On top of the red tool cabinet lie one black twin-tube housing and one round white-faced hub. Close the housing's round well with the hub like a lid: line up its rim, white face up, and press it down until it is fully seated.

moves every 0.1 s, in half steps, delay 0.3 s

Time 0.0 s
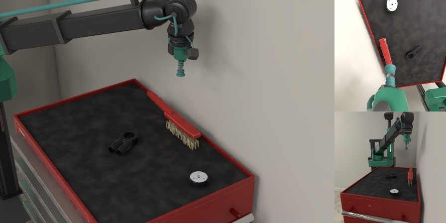C531 R505680594500600500415500447040e483639604

hold
R501504494
R503514483
R508530465
R514546447
R518560433
R519566425
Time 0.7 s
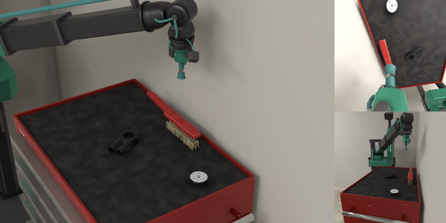C531 R505681593500600500415500447040e484640603

R518570422
R519572425
R518572426
R518572426
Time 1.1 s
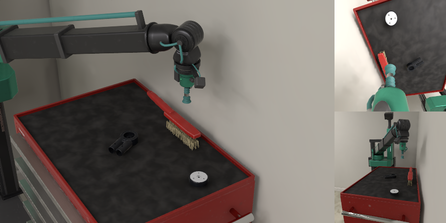C531 R509695577500600500415500447040e487650591

R515570434
R515566443
R512556455
R508546465
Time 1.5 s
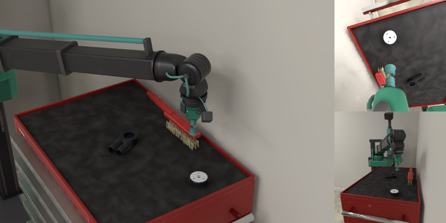C531 R513708564500600500415500447040e491664576

R505532477
R504522486
R501510494
hold
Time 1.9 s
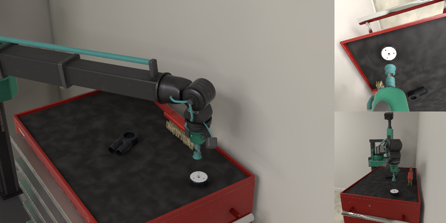C531 R515721553500600500415500447040e494675567

R500500500
hold
hold
R501504503
R502512504
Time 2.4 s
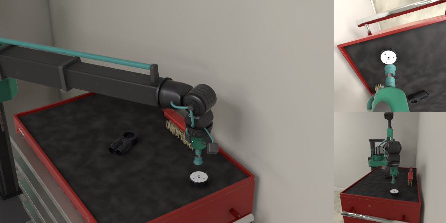C531 R516723552500600500415500447040e495678565

R503528507
R503544507500500500460
R502548504
R502542501
R500532500
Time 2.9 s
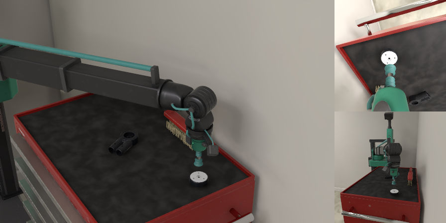C531 R516726552500600500415500447040e495680566

R499528502
R500518500
hold
hold
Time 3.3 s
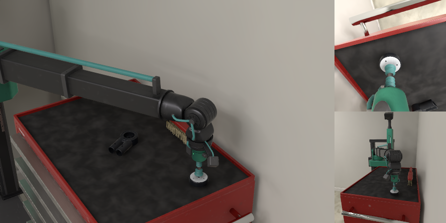C531 R516735553500600500415500447000e495688566

R500492500
R496478502
R487454513
R474438526
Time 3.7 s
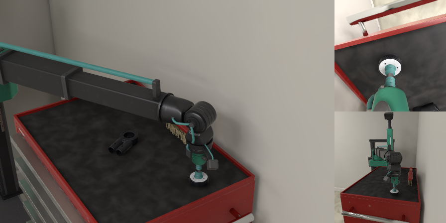C531 R516737553500600500415500447000e495690567

R455436545
R438442560
R428456570
R424468575
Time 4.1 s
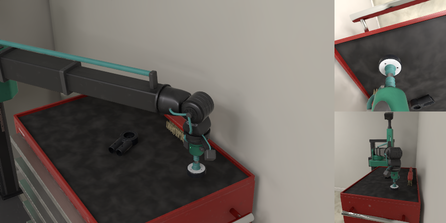C531 R514729556500600500415500447000e493683569

R422480579
R421484580
R421488580
R421492580
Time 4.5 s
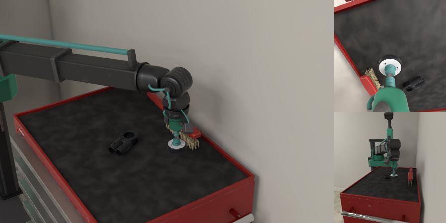C531 R499719570500600500415500447000e478674583

R423496577
R424498575
R435500566
R448500552
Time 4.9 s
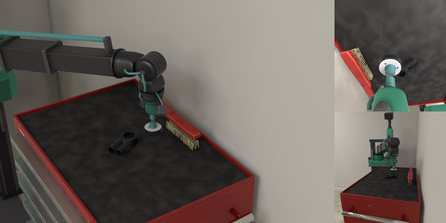C531 R483716587500600500415500447000e461672599

R465500533
R478500519
hold
R498500503
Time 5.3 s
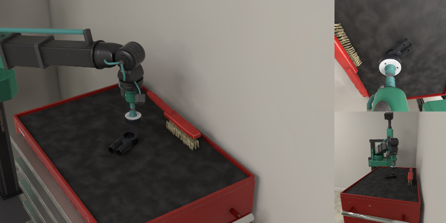C531 R469716601500600500415500447000e447672613

hold
hold
hold
hold
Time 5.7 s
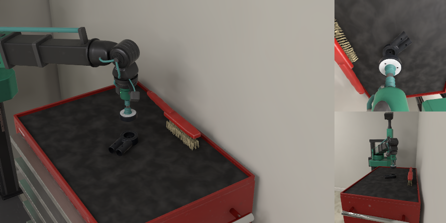C531 R466716604500600500415500447000e444672615

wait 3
R500516500
R500534500
R500550500
R500558500
R499550502
R500536500
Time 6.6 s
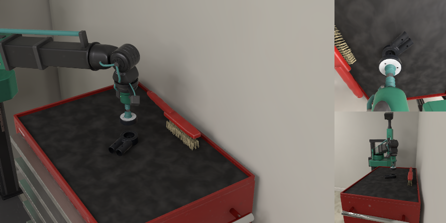C531 R466721604500600500415500447000e444675615

R500522500
R500514500
R500506500
hold
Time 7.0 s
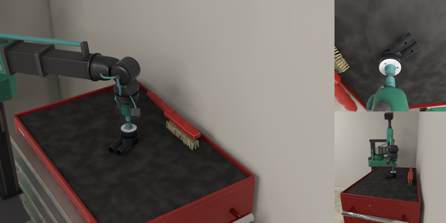C531 R466730604500600500415500447000e444684615

hold
R500506500
R500512500
R500516500
R500520500
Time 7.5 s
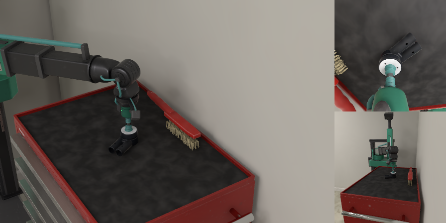C531 R466732604500600500415500447000e444686615

R500526500
R500530500
R500530500
R500530500
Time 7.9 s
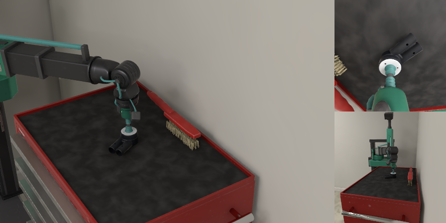C531 R466733604500600500415500447000e444687615

hold
hold
R500522500500500500530
R500518500
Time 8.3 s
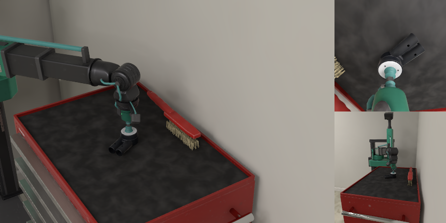C531 R466735604500600500415500447000e444689615

R500508500
R500498500
R500484500
R500466500
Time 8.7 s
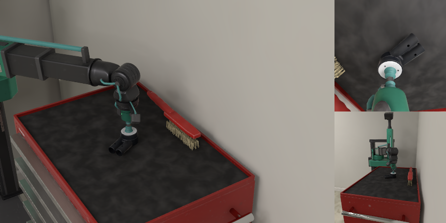C531 R466735604500600500415500447000e444689615

R500444500
R500426500
R498416499
R500420500
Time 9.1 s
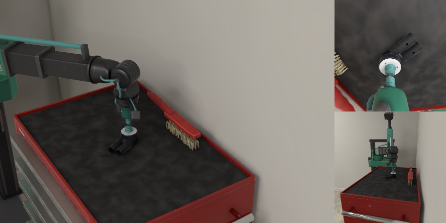C531 R466732604500600500415500447040e444685615

R500440500
R500460500
R500480500
hold
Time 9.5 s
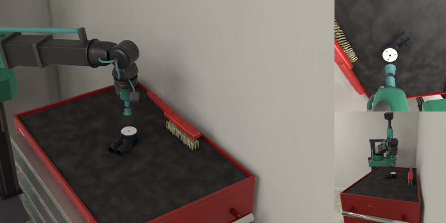C531 R466715604500600500415500447040e444671615

hold
hold
hold
hold
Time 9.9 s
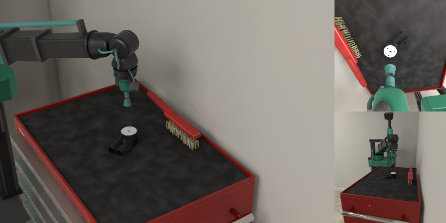C531 R466709604500600500415500447040e444666615

hold
hold
hold
hold
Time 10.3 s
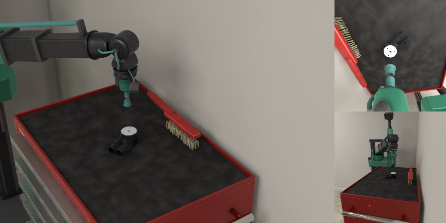C531 R466709604500600500415500447040e444666615

hold
hold
hold
hold
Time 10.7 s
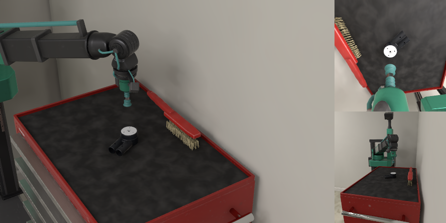C531 R466709604500600500415500447040e444666615

done
